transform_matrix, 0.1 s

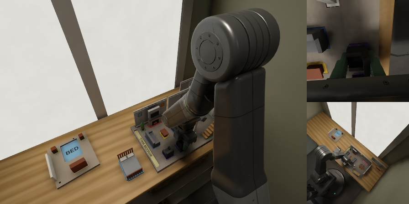R 404 -110 45, 0 0 -100, -100 5 0, 37. Base. Camera 123 221 731, 60 -38 -70, -55 -84 -2
matrix: -0.053 -0.999 0.002 0.404 -0.999 0.053 -0.001 -0.110 0.001 -0.002 -1.000 0.045; gripper: 0.037
base: 0.000 0.000 0.000

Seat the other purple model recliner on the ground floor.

matrix: -0.053 -0.999 0.002 0.404 -0.999 0.053 -0.001 -0.110 0.001 -0.002 -1.000 0.041; gripper: 0.029
